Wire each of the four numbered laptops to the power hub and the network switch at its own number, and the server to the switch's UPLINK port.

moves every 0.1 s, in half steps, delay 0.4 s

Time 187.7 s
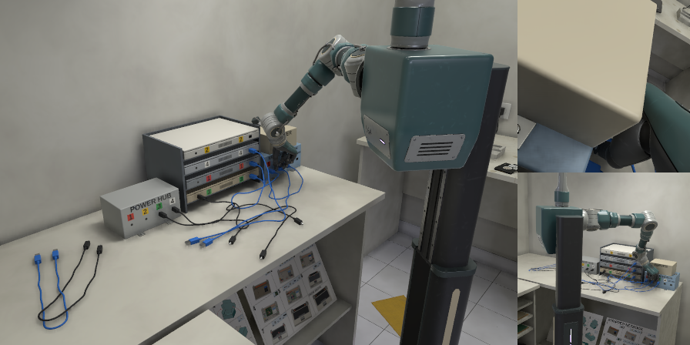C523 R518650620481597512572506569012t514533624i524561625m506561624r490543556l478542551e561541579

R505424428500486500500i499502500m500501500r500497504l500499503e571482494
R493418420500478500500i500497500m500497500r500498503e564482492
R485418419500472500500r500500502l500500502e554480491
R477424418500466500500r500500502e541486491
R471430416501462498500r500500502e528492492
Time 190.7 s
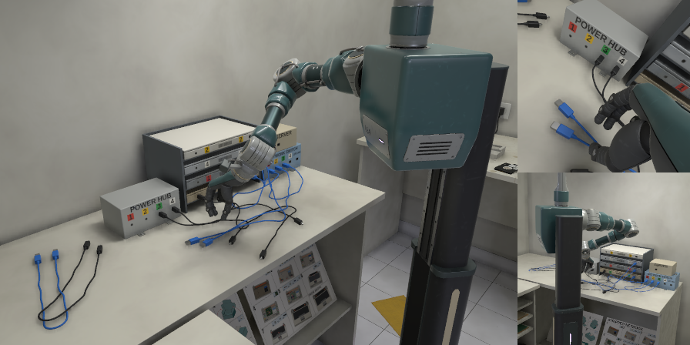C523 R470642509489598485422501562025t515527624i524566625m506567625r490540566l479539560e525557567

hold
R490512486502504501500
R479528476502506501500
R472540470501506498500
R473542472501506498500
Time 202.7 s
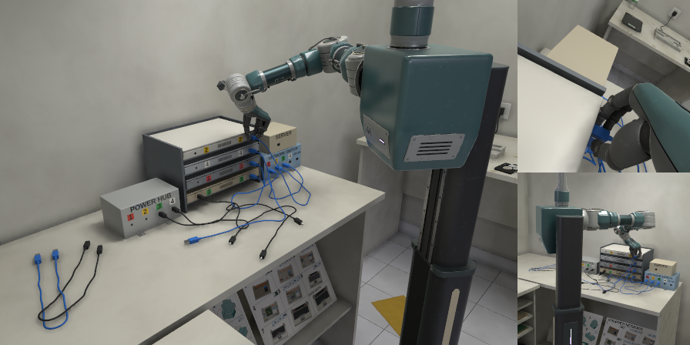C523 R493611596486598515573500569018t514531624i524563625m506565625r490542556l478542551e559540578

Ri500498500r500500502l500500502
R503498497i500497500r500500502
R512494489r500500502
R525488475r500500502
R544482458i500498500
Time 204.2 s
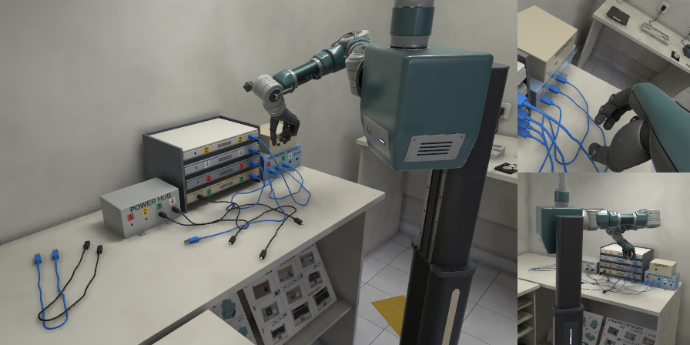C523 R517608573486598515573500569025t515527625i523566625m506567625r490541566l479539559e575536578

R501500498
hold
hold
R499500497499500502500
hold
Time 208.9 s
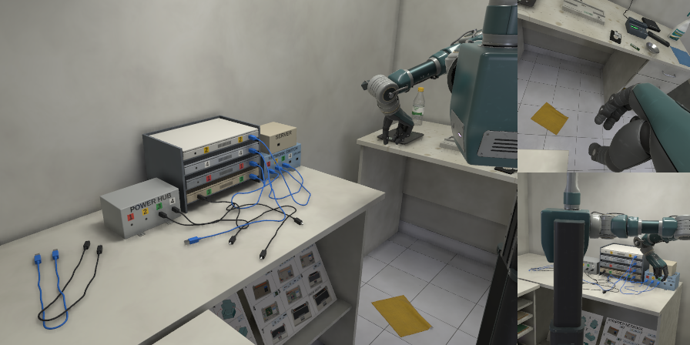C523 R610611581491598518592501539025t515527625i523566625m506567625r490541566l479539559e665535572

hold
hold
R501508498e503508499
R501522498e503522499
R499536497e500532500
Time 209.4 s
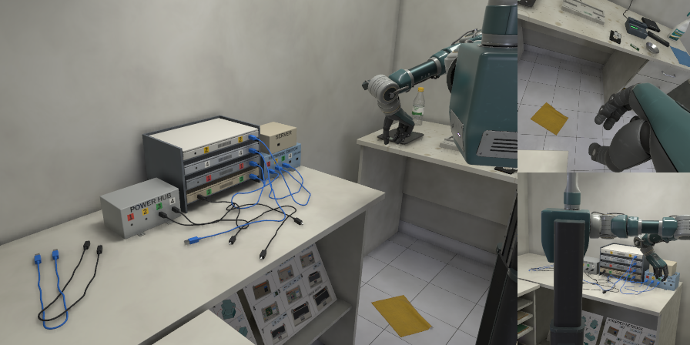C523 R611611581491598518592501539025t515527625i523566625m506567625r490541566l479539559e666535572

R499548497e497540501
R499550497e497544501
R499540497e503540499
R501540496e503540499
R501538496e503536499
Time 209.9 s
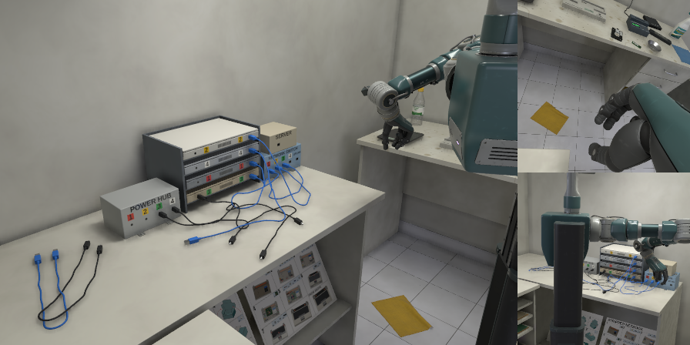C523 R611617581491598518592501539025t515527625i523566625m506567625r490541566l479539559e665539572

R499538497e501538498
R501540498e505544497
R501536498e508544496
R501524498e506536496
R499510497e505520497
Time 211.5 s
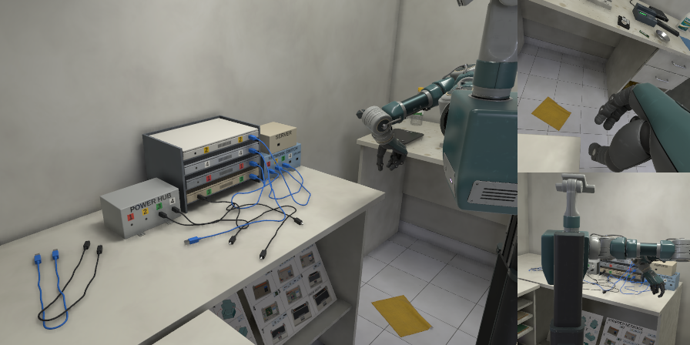C523 R607634580491598518592501539025t515527625i523566625m506567625r490541566l479539559e661562574

R393498466500470500500
R398500466500468500500e404514504
R400500464500466500500e408510497
R403500463500464500500e416506493
R405502462500462500500
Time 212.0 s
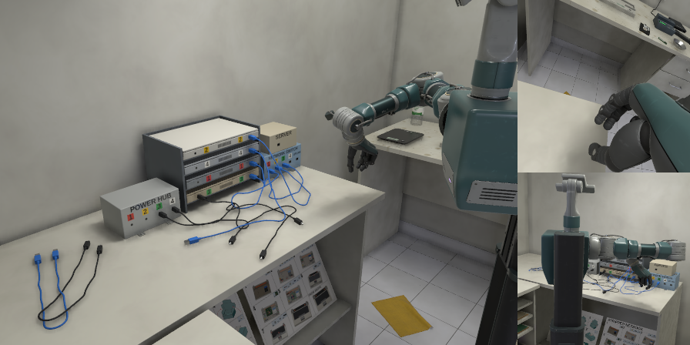C523 R578633574488598516584501555025t515527625i523566625m506567625r490541566l479539559e634569582

R408502461499460502500
R408502459499460502500e432498483
R410502459500462500500e430486481
R410502459502462501500
R411502457502460501500
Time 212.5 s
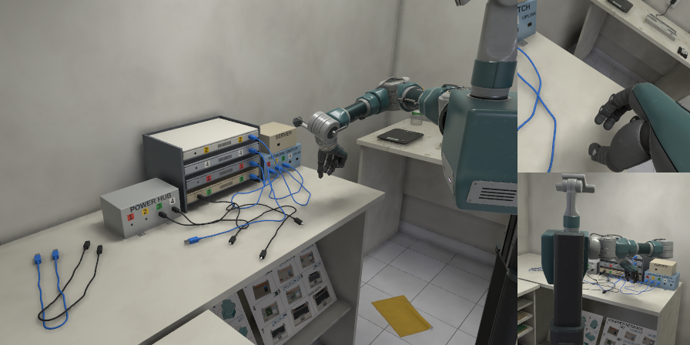C523 R550633564485598512562500578025t515527625i523566625m506567625r490541566l479539559e608572581

R412504456500460500500
R412504454499460502500
R415504452499460502500
R415504451500460500500
R414506448500460500500
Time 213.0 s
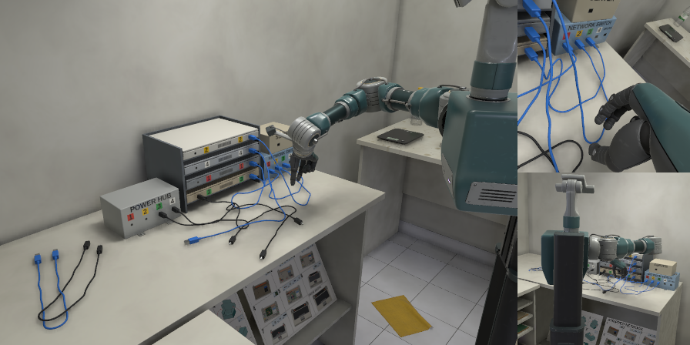C523 R525635553482598506529500596025t515527625i523566625m506567625r490541566l479539559e589571575

R413508445499462502500
R413508444499464502500
R413508439499464502500
R413508437499466502500
R414510435499468502500
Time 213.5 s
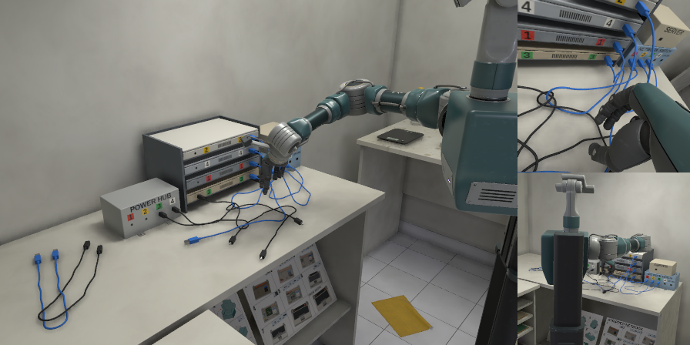C523 R501636541482598498492500600025t515527625i523566625m506567625r490541566l479539559e574571566

R415514433499470502500
R420516431499476502500
R431516435499480502500
R450518449499486502500
R467518466499492502500
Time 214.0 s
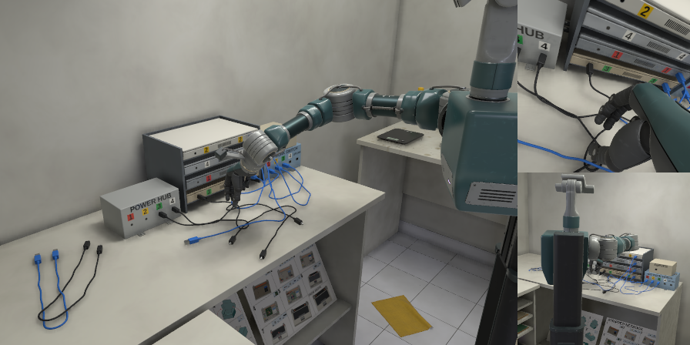C523 R476639525484598493460500592025t515527625i523566625m506567625r490541566l479539559e560573553

R485512482499496502500
hold
hold
hold
hold
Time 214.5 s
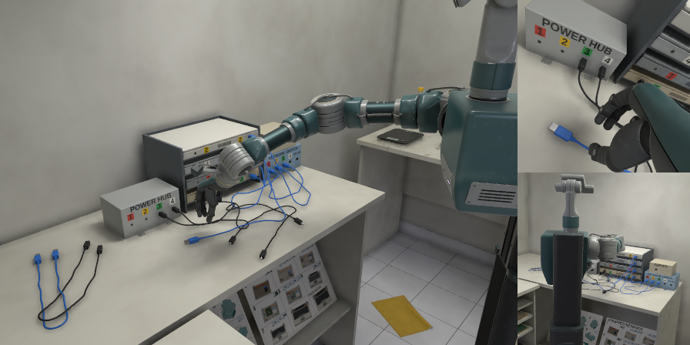C523 R459644510485598490445500583025t515527625i523566625m506567625r490541566l479539559e549577537

hold
R505498497
hold
hold
hold
R489512490500504500500
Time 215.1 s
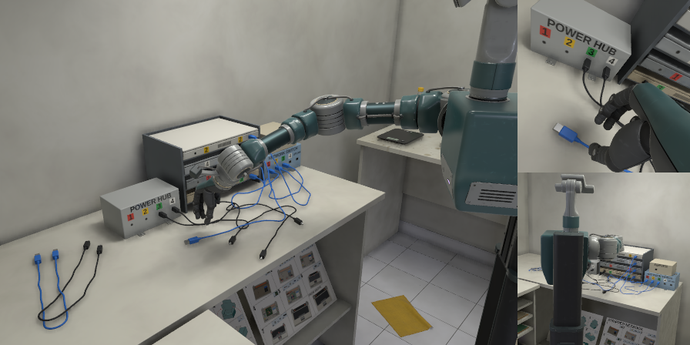C523 R459645509485598490444500583025t515527625i523566625m506567625r490541566l479539559e549577537

R477528482500508500500
R470538475501510498500
R472540478502510501500
R482538485
R492534493
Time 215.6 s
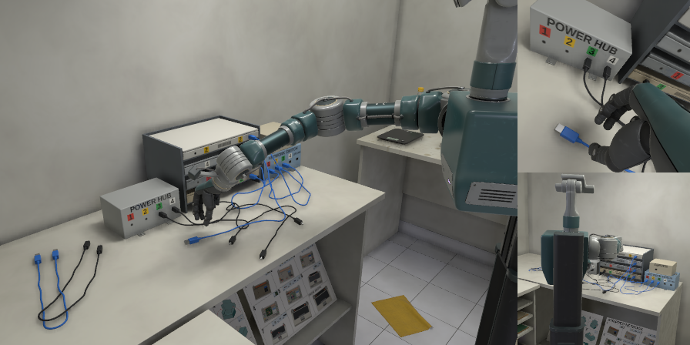C523 R457646509484598490446500584025t515527625i523566625m506567625r490541566l479539559e549578535

R501526498500502500500
R503516497
R503508497
hold
hold
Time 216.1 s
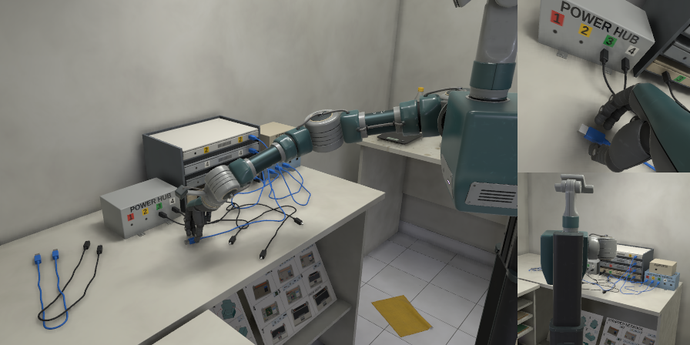C523 R452657505484598491451500587025t515527625i523566625m506567625r490541566l479539559e545585522

Rt500506499i500496500m500496500
R501502498
Rt500506500i500496500m500496500
Rt500504500i500496500m500496500
R504502495t500503500i500496500m500496500
Rt500503500i500496500m500496501
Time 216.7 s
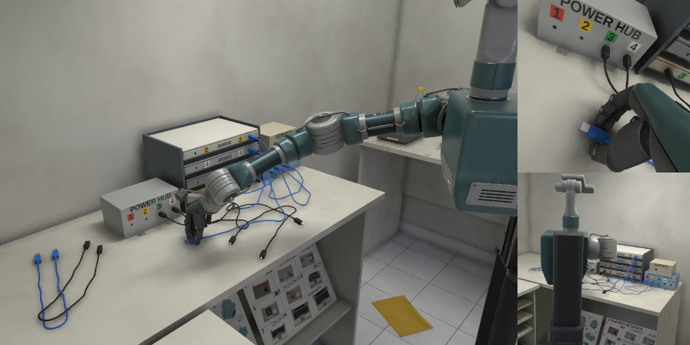C523 R452658505484598491451500587023t515527625i523566625m506566625r490541566l479539559e544586521

Rt501509497i500497499m500498499
Rt503527489i498489495m499490495r500500498l500501498
Rt506540478i497482491m499483490r500500497l501500497
Rt505534482i497482492m499484492l501501497
Rt505534482i497481492m499484492r500500497l501501498
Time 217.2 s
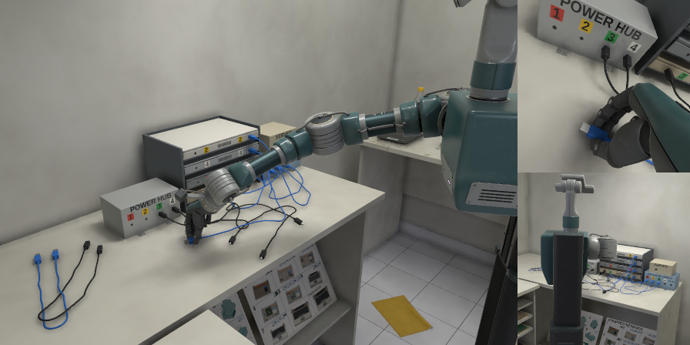C523 R451658505484598491451500587013t515533625i523560626m506560625r490541566l479539559e544586520

Rm497483492r500500497l500500498
Rt504533483m498484492l500500498
Rt504531485i497483493m498485493r500500497l500500498
R509492499t504529486l500501498
R520474503t504528487i498484494m499486494r500501497l500501498
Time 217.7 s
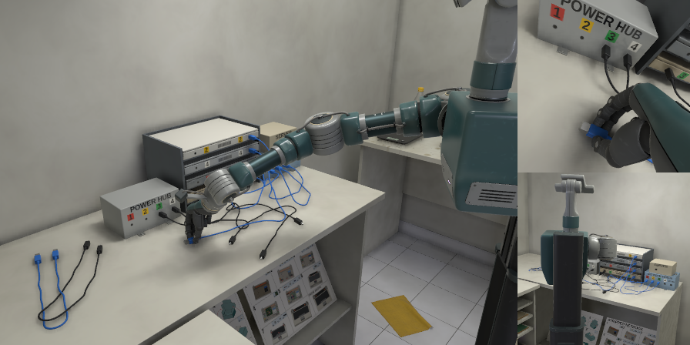C523 R452659505484598491451500587009t515536623i524560625m507560624r490541562l479540556e544586520

R540452513t503525489i498486495m501488495l500501498
R563436521500504500500t502520492i498488496m501491496r499501498l500501498
R577430528500510500500t502519493
R586428533500514500500t502521491m499489495r499501499
R591432537501518498500t503523490i498487495
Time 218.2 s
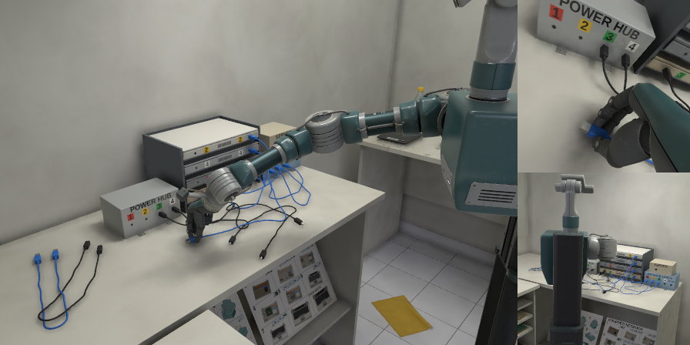C523 R453657505484598491451500587009t515536623i523560625m505560624r491541558l479541553e545585524

R592436541501520498500t503525490i498486495m499488495r500502499
R591440543500522500500t503527488i498485494m499487494
R592444548500524500500t503528487i498484493m499486493
R590448551501526498500i498484494
R589454555501528498500t503528488
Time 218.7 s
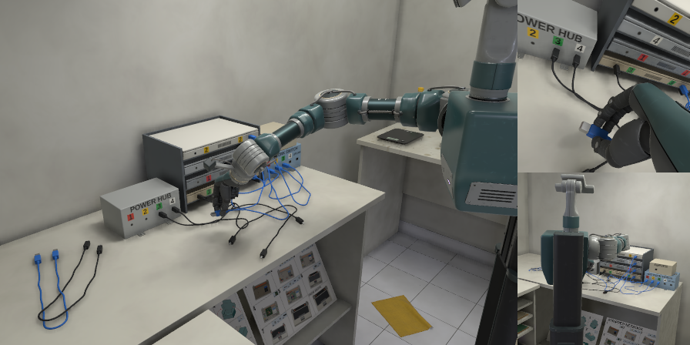C523 R474639514483598493460500592009t515536624i523560625m506560625r490542556l478542551e554573546

R588458559501530498500t503528487
R587464563500530500500
R585468568500530500500t503527488i499485494m500488494e569468546
R583474572501530498500e569458540
R580480575501532498500t503526489i498486494e574462537
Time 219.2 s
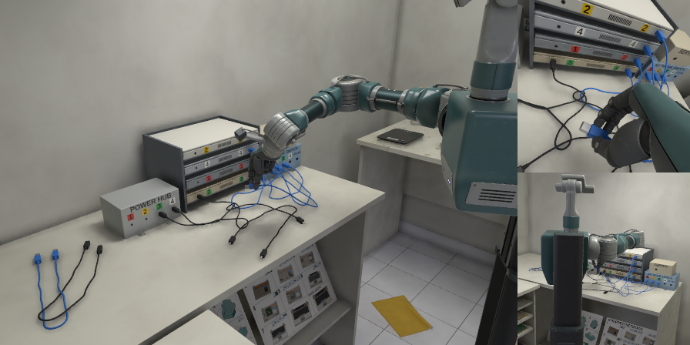C523 R498625527481598497482499598009t515536624i523560625m505560624r490543556l478542551e568566562

R577488579500532500500i497487495
R574494582500532500500t503525490m500488495
R571502585500530500500t502521492i498489496m500490496
R566508587502530501500t502517494i499491497m500492497
R559516589503530499500t502516494
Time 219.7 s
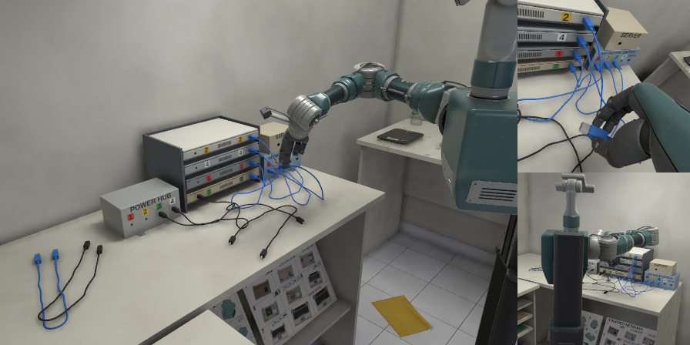C523 R520617547481598502510500600009t514536624i524559625m506560624r490543556l478542551e587558574

R552524591501530498500
R547530594500528500500
R542536596502526501500t502518494
R535544596502526501500t502520492i498489496m499490495
R527550596502524501500t502521492e522506499
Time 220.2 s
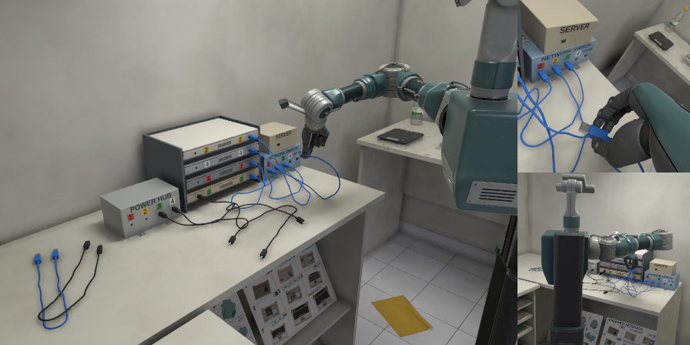C523 R539619571482598508538500593010t514535624i524559625m506560625r490543556l478542551e609561581

R521556594502522501500t503524490i498488495m499489494e506504500
R512558589502520501500t503527488i498486494m499488494e491510501
R505560580502516501500t504529487i497485494m499487494e478516497
R497554565501512503500t504530486m499486493
R494542544501508503500i497485494
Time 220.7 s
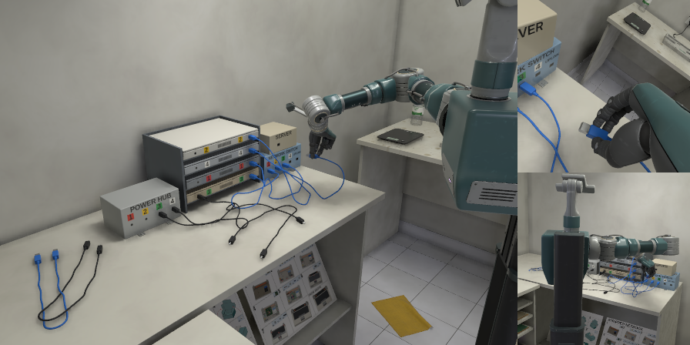C523 R549630598484598512559500581010t515535624i524559625m506560624r490543556l478542551e620565583

R494526523502504501500
Rt504529487
Rt503526489i498486494m501488494
Rt502519493i498490496m501491496
Rt502518493m500492496
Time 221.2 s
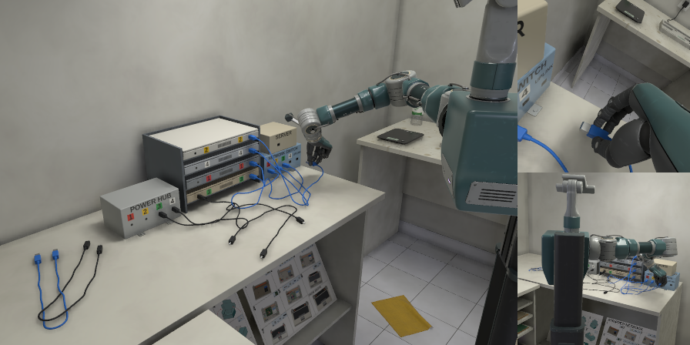C523 R550645618485598514570500571009t515536624i523560625m505560624r490543556l478542551e615568582

hold
Rm499492497
R499498497t502520493i499489496m500491496
Rt503522492i499488496m500490496
Rt503523491m500489495
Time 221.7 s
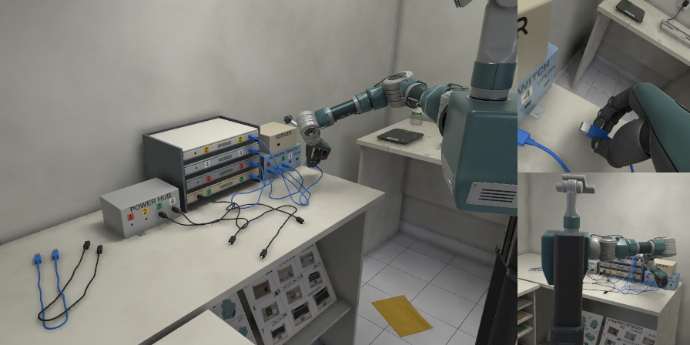C523 R550647619486598515570499571010t515535624i523559625m507560624r490543556l478542551e614569582

hold
Rt502521492m499490496
R501498498500502500500
R491502508t502519493i498490496m499491496
R478506520500504500500
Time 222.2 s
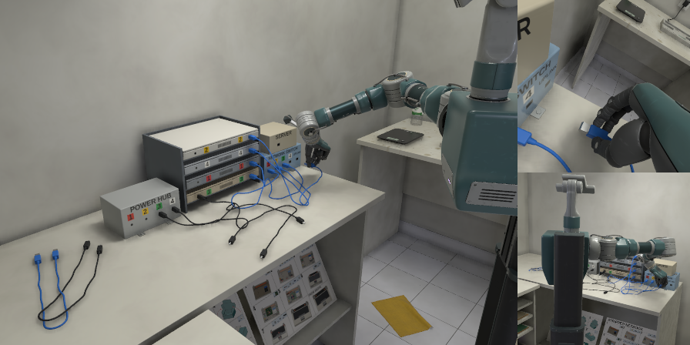C523 R549647619486598515570499571010t515535624i524559625m507560624r490543556l478542551e614569582

R466508531500506500500t502518493
R460510537500508500500
R463508536500506500500
R466504531500504500500t503521492i498489496m499490496
R478502522m499491496
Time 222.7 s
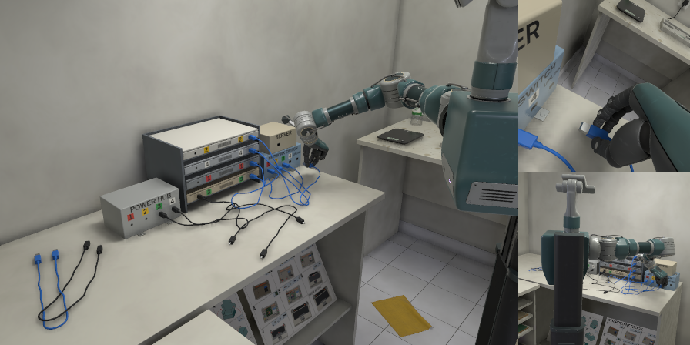C523 R547647622486598515571499570010t515535624i523559625m507560624r490543556l478542551e610569582

R485500514
R490498509
R494498504
R497498501
R499496502
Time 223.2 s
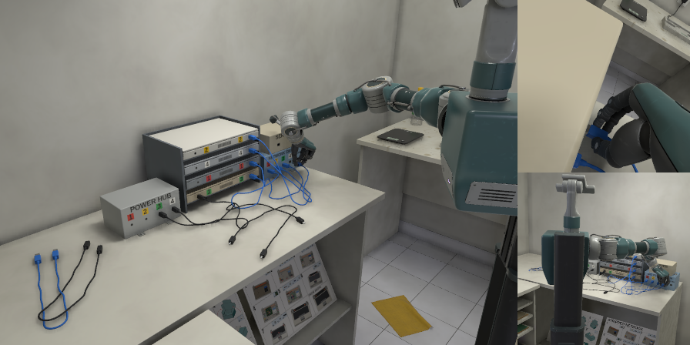C523 R537650631487598515575499566010t515535624i523559625m506560624r490543556l478542551e596572578

R497498501
R497498501
R497498503
R497496503
R497498501t504524491i498488496m500489495
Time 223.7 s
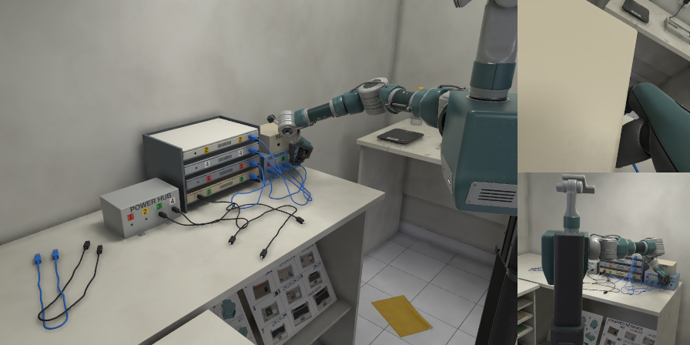C523 R535650633487598515575499566010t515535624i523559625m506560624r490543556l478542551e594573577

Rt504527489i498487495m499488494
Rt505530487i498485494m499486493
Rt504529487m499487493
R500496500t505533484i498483493m500484492
R495496503t508543474i496477489m499479488
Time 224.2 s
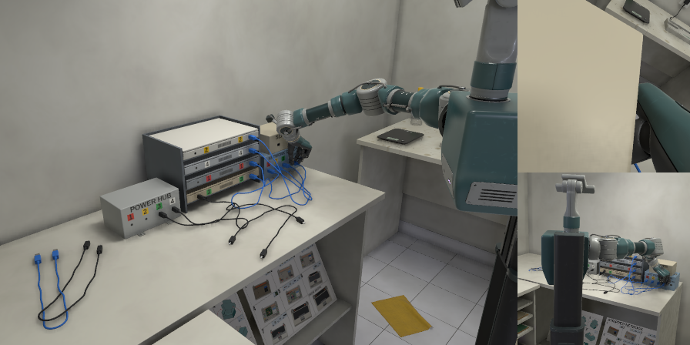C523 R534650634487598515575499566010t514535624i523559625m506560624r490543556l478542551e592573576

R486496504501500503500t508545472i496477488m498478487
R478494503501498504500t509546471i495476488m497477487
R472494503
R470494502501498504500
R468494500
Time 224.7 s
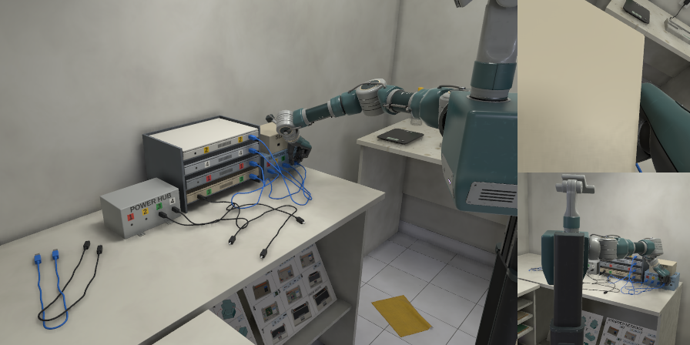C523 R534650635488598515575499566008t514535624i524558625m508560624r490543556l478542551e591574576

R465494499502496507500
R465494499
R465494499
R465494499501494504500
hold
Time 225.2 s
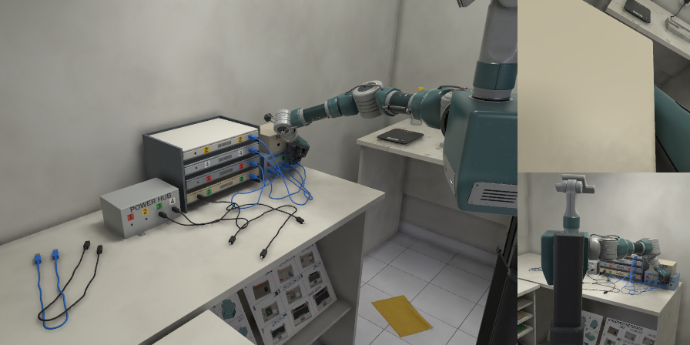C523 R532650636487598515575500566008t511537623i521559625m506560624r490543556l478542551e587575574

hold
R489498496499496504500
R508502496499498502500
R510504495500500500500
Rt511545471m498476487
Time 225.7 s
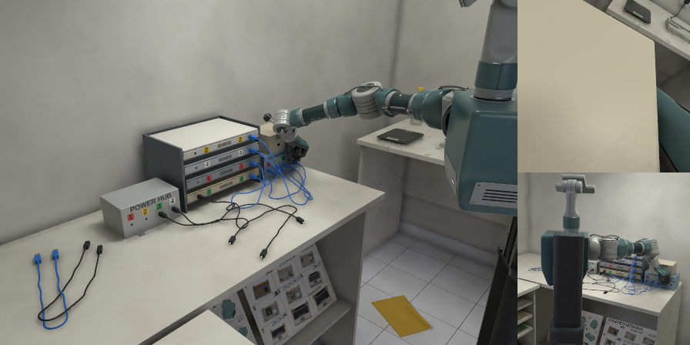C523 R532650636487598516575499566008t509538623i521560625m506562625r490543556l478542551e586576573

hold
hold
R497500495t505525489i499486495m499487494
R497500497t500501500i499500500m500499500
Rt500499500i500501500m500501500
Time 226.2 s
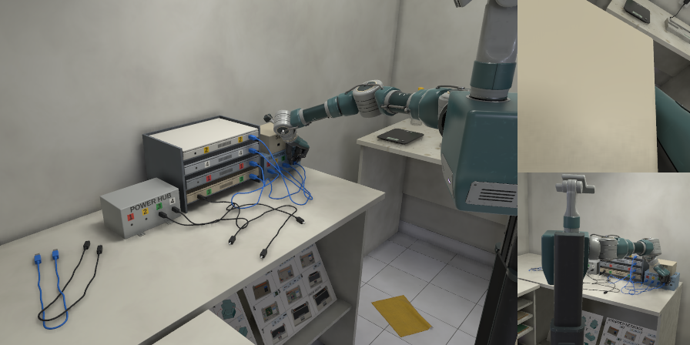C523 R532650636487598516575499566008t511538623i522560625m507561625r490543556l478542551e589574575

Rt500499500i500502500m499502500
R501502496t500499500i500502500m500502500
R504500493t501498500i500502500m500502500
R517490480500498500500t502491500i500506500m500506500r500498503l500499503
R533478465t503492501i501506500m499506500r500499503
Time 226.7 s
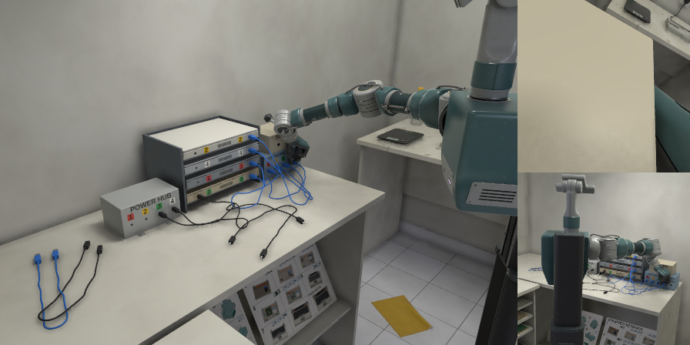C523 R532650636487598516575500566011t511535624i522561626m507562625r490543556l478542551e589575575

R546466444500494500500i501504500m499504500r500498507l501498506
R556458428500490500500t502498500i501500500m499499500r500499504
R560454417500486500500i501498500m500497500l500500503
R557454412498484499500t501500500r500500502l500500502
R555452407498480499500r500500502l500500502
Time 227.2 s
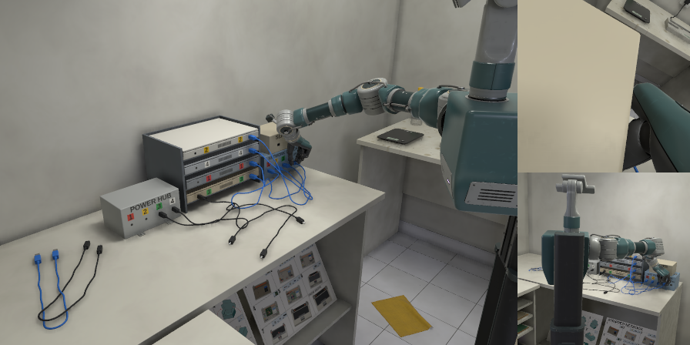C523 R535649632487598515574500567024t512529624i522567626m507569625r490542558l478541553e595572577

R553452406498480499500l501499502
R551452405498480499500r500500502
R548452406498480499500
R543454409500482500500
R539458416500486500500r500499501
